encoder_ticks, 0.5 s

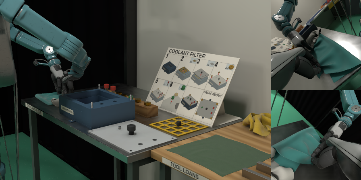R joints 54 22 -83 73 88 -44 -52, 425 -20 23, 0 2 -100, 1 100 2, 0, tips 16 42 122, 22 55 124, 4 53 124. L joints 58 33 -89 76 102 -42 -65, 431 100 26, 0 -2 -100, 0 100 -2, 0, tips 15 -42 122, 21 -55 124, 4 -54 124. Torso joints 417. Base. Camera -447 -1663 511, 60 76 -24, 79 -62 0
2663,2294,1103,2877,3046,1547,1454,0,16,42,122,22,55,124,4,53,124,2712,2420,1031,2912,3211,1574,1311,0,15,-42,122,21,-55,124,4,-54,124,417,0,0,2048

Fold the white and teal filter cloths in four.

2685,2315,1106,2930,3031,1529,1502,0,16,52,118,20,47,121,4,52,123,2737,2442,1032,2962,3196,1560,1356,0,17,-52,118,20,-47,121,5,-52,123,417,0,0,2048
